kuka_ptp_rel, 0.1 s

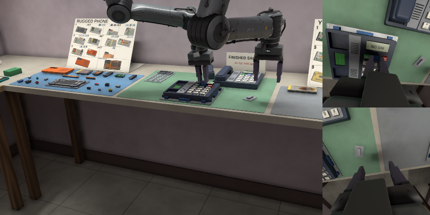R joints -22 -12 25 116 -34 -92 5, 272 -310 99, 0 0 -100, 0 -100 0, 71. L joints 31 9 -74 82 -67 -59 138, 315 -45 57, 9 -7 -99, 0 -100 7, 17. Torso joints 574. Base. Camera -986 -480 494, 83 41 -38, 42 -91 -6

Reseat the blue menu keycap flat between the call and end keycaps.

L: PTP_REL {A1 0.00, A2 0.21, A3 -0.24, A4 -0.11, A5 0.64, A6 0.20, A7 -0.48}
L: GRIP(12.8)
